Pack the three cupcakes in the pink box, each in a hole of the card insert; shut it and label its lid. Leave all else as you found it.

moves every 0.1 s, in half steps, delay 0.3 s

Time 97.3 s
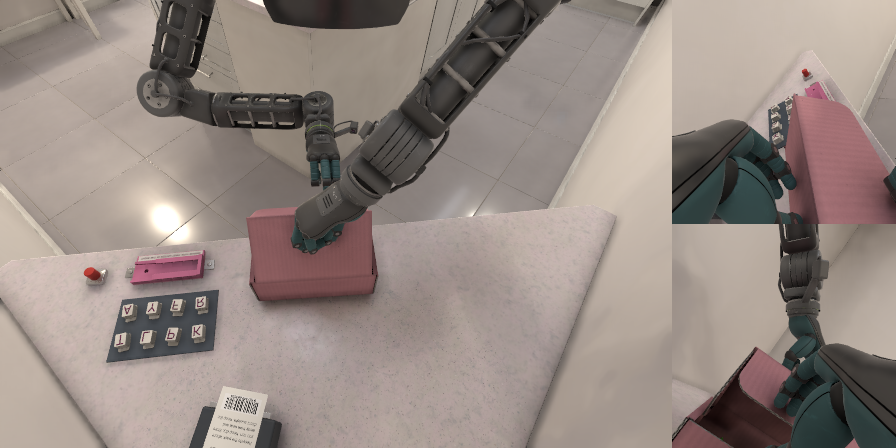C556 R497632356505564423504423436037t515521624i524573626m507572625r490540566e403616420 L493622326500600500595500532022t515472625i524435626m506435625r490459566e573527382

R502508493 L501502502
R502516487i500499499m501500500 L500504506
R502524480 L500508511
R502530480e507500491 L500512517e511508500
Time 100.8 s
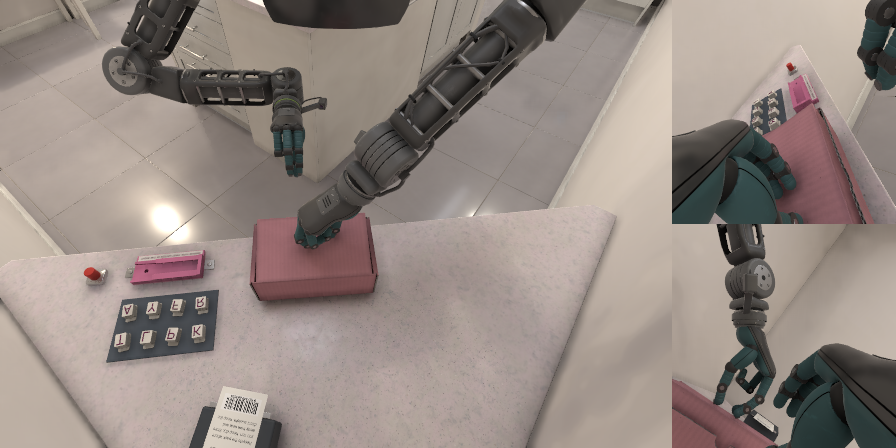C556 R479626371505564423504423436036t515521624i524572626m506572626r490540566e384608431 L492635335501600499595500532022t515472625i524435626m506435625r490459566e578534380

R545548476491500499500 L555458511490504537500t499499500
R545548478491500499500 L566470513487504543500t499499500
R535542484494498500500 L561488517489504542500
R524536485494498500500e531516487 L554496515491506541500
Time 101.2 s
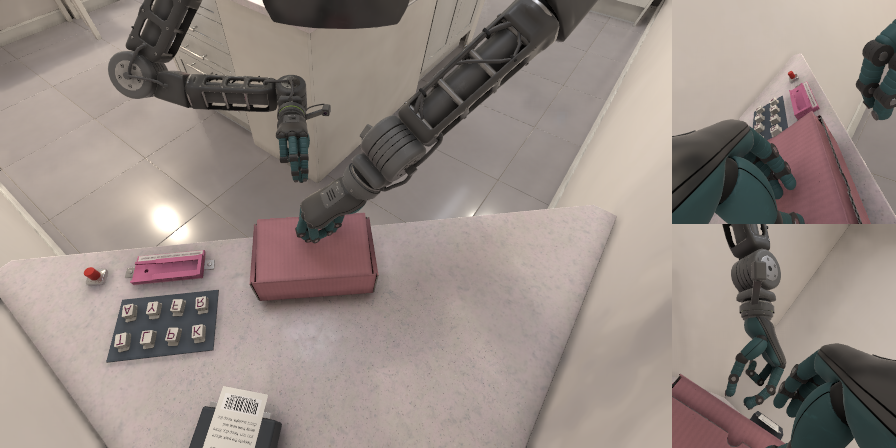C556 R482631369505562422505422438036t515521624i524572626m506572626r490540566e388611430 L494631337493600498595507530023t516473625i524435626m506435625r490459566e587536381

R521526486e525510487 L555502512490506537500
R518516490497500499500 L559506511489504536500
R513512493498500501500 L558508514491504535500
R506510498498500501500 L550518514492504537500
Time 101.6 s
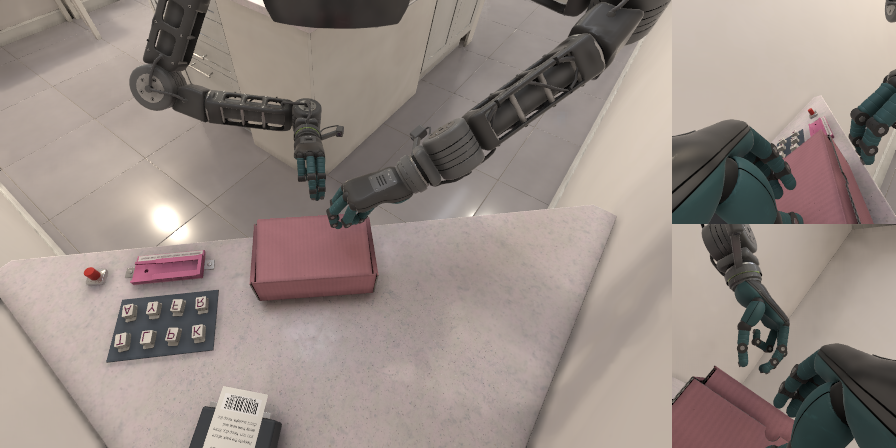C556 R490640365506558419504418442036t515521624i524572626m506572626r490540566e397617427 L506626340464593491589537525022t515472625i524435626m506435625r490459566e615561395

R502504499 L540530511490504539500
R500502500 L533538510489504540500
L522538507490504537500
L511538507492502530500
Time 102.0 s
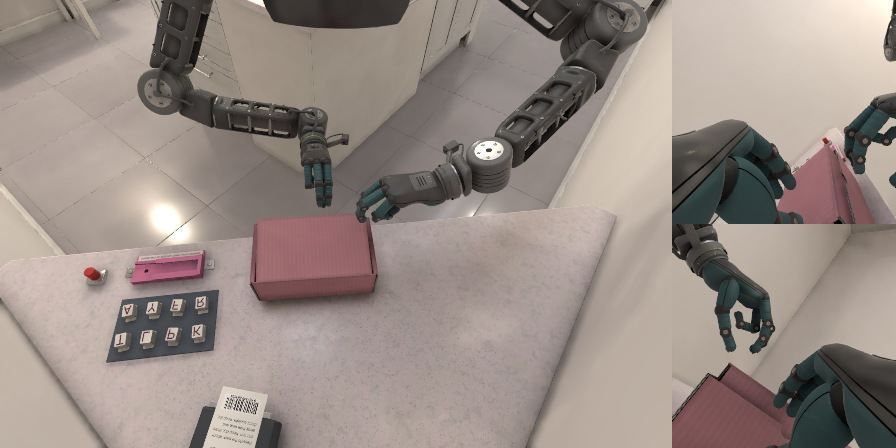C556 R493643363506556418504417444036t515521624i524572626m506572626r490540566e400618426 L517627342442580487578560519022t515472625i524435626m506435625r490459566e625582412

L505526502496500518500
L501512502
hold
hold
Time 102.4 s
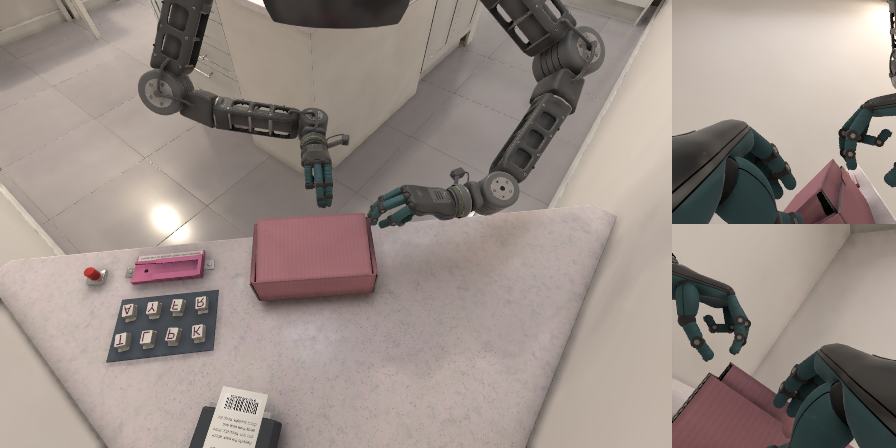C556 R493643363506556418504417444036t515521624i524572626m506572626r490540566e400618426 L522634344423561483560579512022t515472625i524435626m506435625r490459566e622598421

hold
hold
R499500498
hold
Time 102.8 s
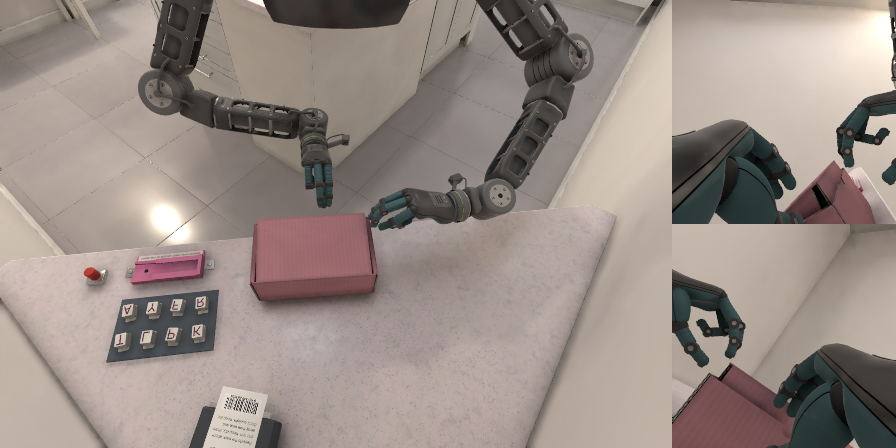C556 R493643363506556418504417444036t515521624i524572626m506572626r490540566e400618426 L522636344421559483557581512022t515472625i524435626m506435625r490459566e621601423

R499500498
hold
hold
R501504491 L500508500e493512505
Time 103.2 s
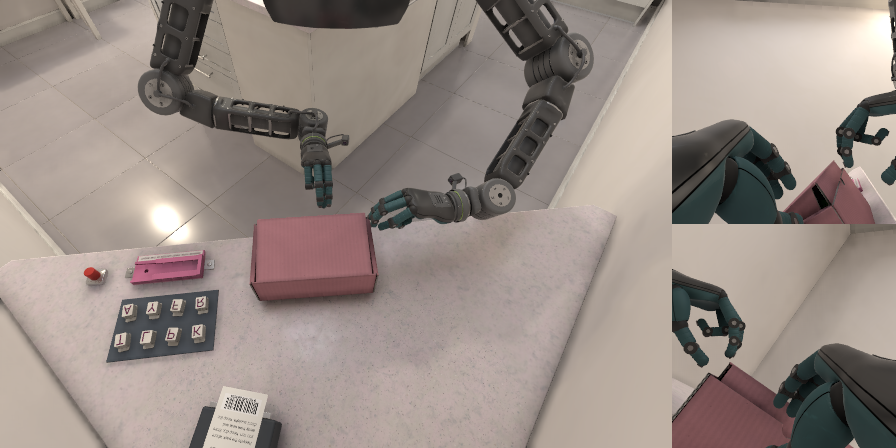C556 R493643363506556418504417444036t515521624i524572626m506572626r490540566e400618426 L522636344421559483558581512022t515472625i524435626m506435625r490459566e621601422

R502508482 L501516502e490518508
R502508480 L501520502e490520508
R502508480500502500500 L503522501e490518508
R502504482 L501522502e489518506
R502502487 L501522502e489516506
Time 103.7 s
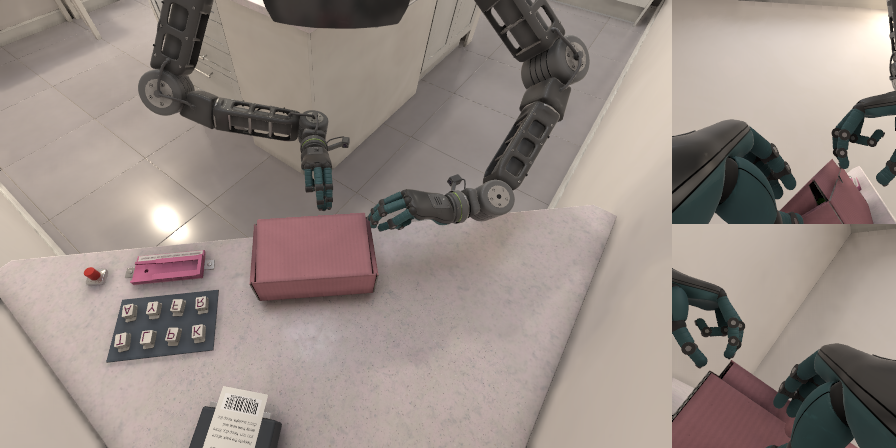C556 R493644361506556418504417444036t515521624i524572626m506572626r490540566e401618426 L522637344421559483557581512022t515472625i524435626m506435625r490459566e620603423

R501502491 L501520502e490516508
R501500491 L499518503e490514508
R501500491
R500500489 L500506500
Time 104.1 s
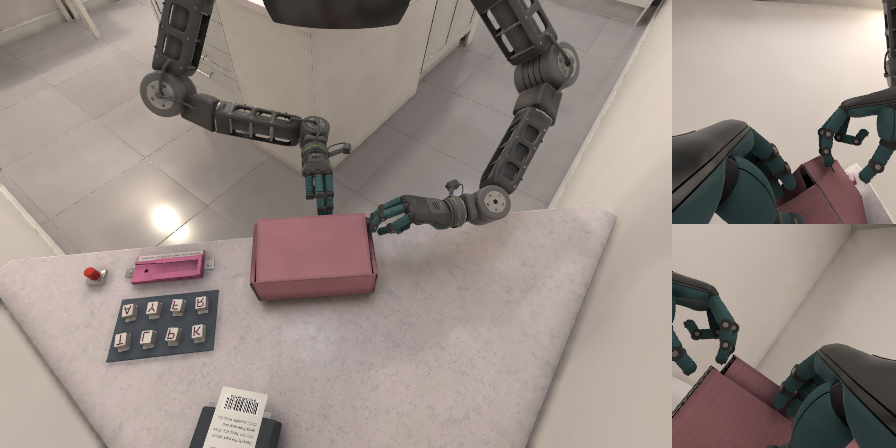C556 R494645358505556417504417444036t515521624i524572626m506572626r490540566e402618424 L522642344421559483557581512022t515472625i524435626m506435625r490459566e618606425

hold
R498500494i500502500 Li500502499
R499496496 Lm500503499
R499490496i500503500m501501500
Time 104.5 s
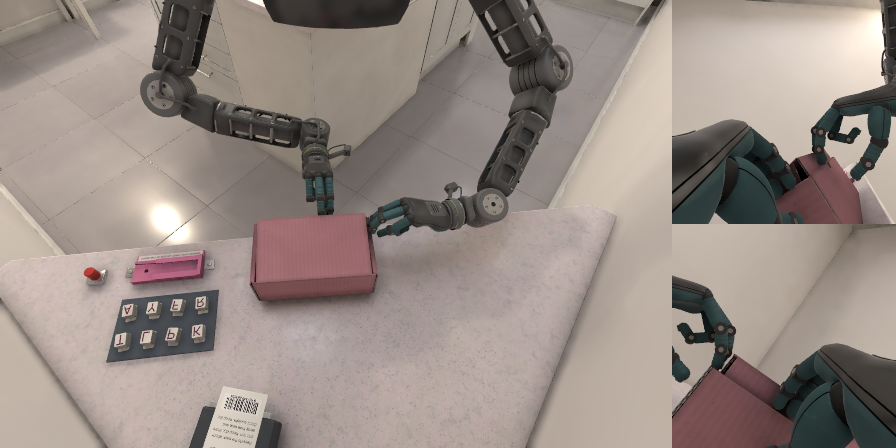C556 R494645356506556417504417444035t515521624i524571625m506572626r490540566e402618424 L522644345421558483557581512024t515472625i524433626m506433626r490459566e617608426

R501486496 Lm501504499
R501486496i500503500 Li500502500
R501486496i500503500
R499488496 Lm500504499
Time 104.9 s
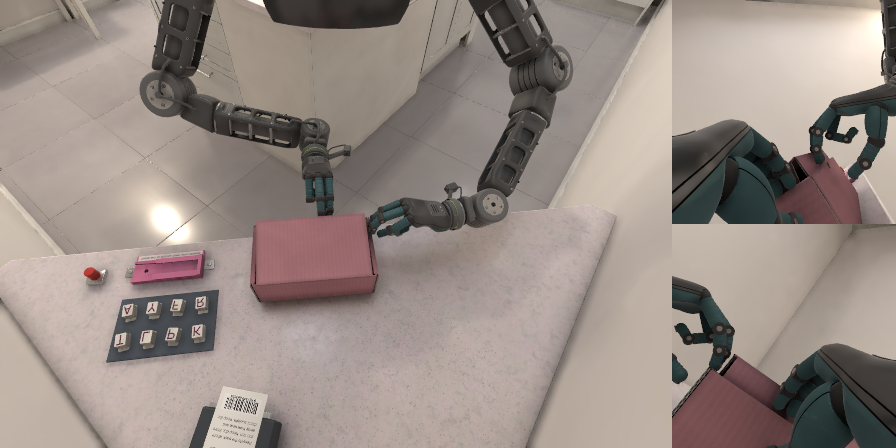C556 R494644355506556417504417444035t515521624i524571625m506572625r490540566e402618423 L522644345421558483557581512023t515472625i524434625m506433626r490459566e616608426

R498492501i500503501 Lm499505499
R498496507i500503501m499500500
R500500513
R499502515i501500500 Li499502500m500505499
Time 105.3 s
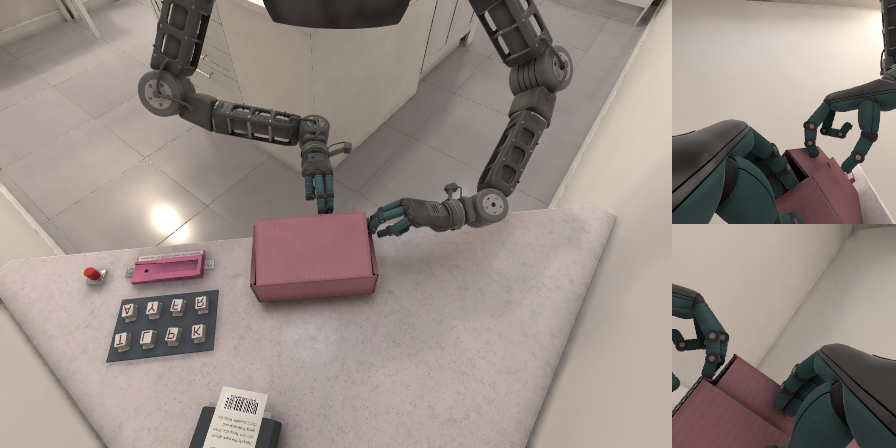C556 R494642355506556417504417444036t515521624i523572625m507572625r490540566e402617423 L522644344421558483557581512023t515472625i524434625m507433626r490459566e616608426

R500502511i500498500
hold
R501500502
Li500501499m499506498
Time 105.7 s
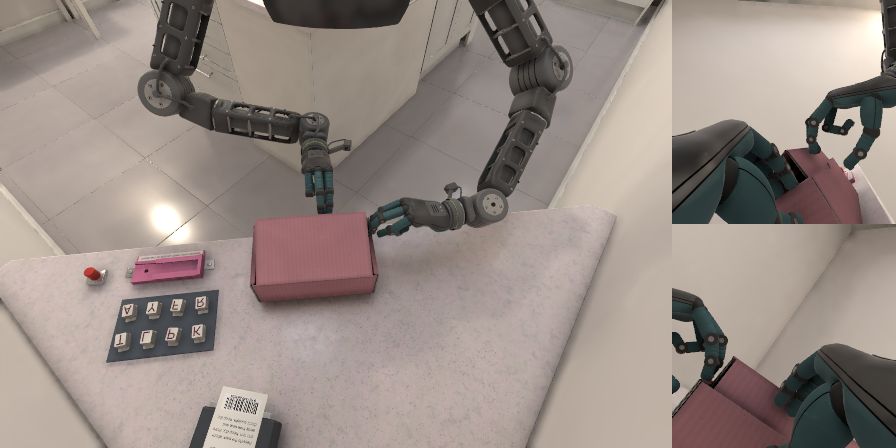C556 R494641357506556417504417444038t515521624i524574626m506572625r490540566e401617424 L522644344421558483557581512022t515472625i524435626m506434626r490459566e616608426

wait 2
R496498518 L503492501m500506498e503502508
R489496534503498501500 L506476500501498496500e508498510
R455494535510488505500e435464514 L513450493505498483500i500499500m500502499e527472503
R419494524516478509500e393426523 L513430483510496467500m500497501e538446487
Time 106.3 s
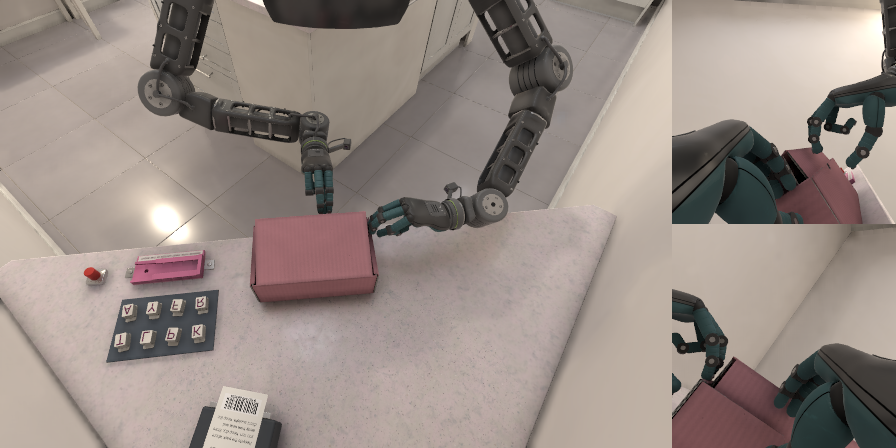C556 R494641357505556417504417444037t515521624i524572626m506572625r490540566e401618424 L522644345421558483557581512022t515472625i523435625m506434626r490459566e616608426

R401494509519474510500e378404534 L489430474513496457500m500495502e532434463
R402498505520474510500e390396543 L462440475513494453500m500496501e513438440
R404500500520474510500e405394548 L441454476515494452500e488446424
R406502493520474510500e419394554 L426466475515492452500e465448406
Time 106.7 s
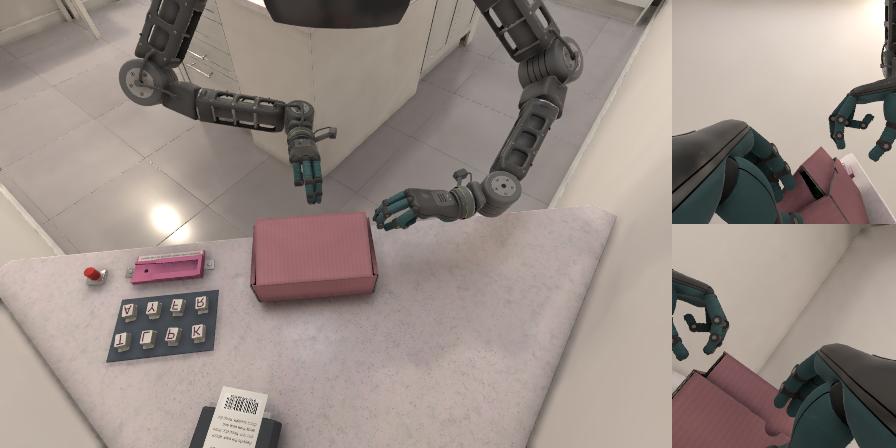C556 R485640364510562422511421439037t515521624i524572626m506572625r490540566e388610428 L525635343429569484567573516020t515472625i523435625m506439624r490459566e621603426

R405504483520474510500e436398554 L412478474514492450500
R403510466523470511500 L404494474515492446500
R404518449525468512500 L403508477515492446500
R416530430527466512500 L421516485512492456500
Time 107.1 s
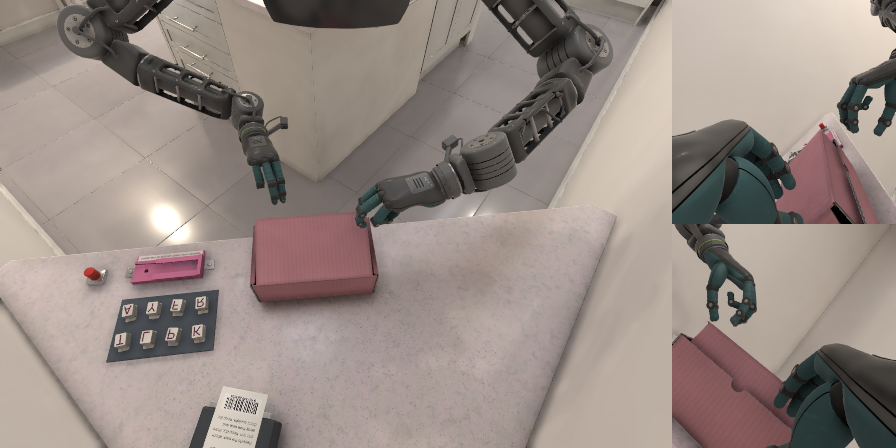C556 R465641365519573435530432433037t515521624i524572626m506572625r490540566e367588438 L514626338457590490586544525022t515472625i523435625m506435625r490459566e619591410

R439538416527466512500 L447518493508494470500
R467546406525466512500 L476512498503496484500
R488548405523468511500
R498540422518476509500
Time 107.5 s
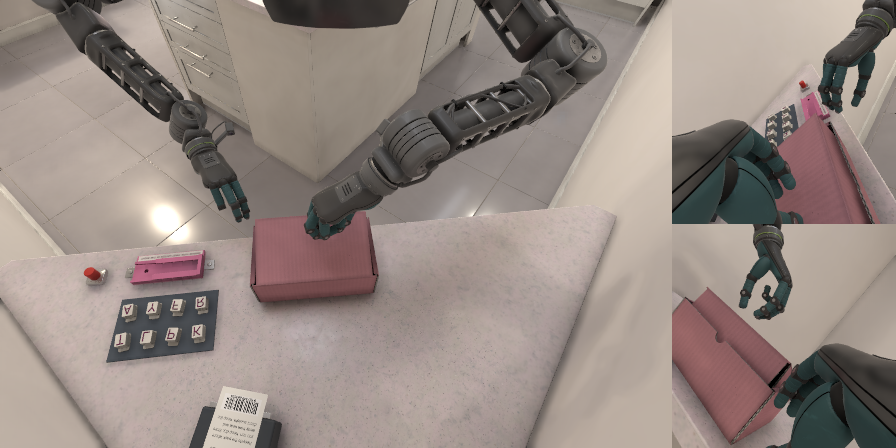C556 R445645355525585454551448431036t515521624i524572626m506572625r490540566e361573445 L496627334493600498594507532022t515472625i523435625m506435625r490459566e599583389

R501530449513484508500
R500518477
hold
hold
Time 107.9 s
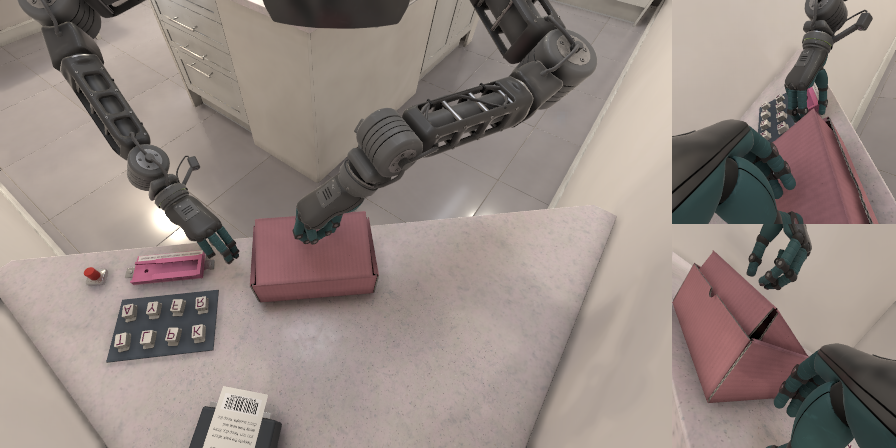C556 R441654337527593475569463438036t515521624i524572626m506572625r490540566e367574427 L493628334500600499594500534022t515472625i523435625m506435625r490459566e594582386

hold
R501496504
R506494506500498500500
R523496505
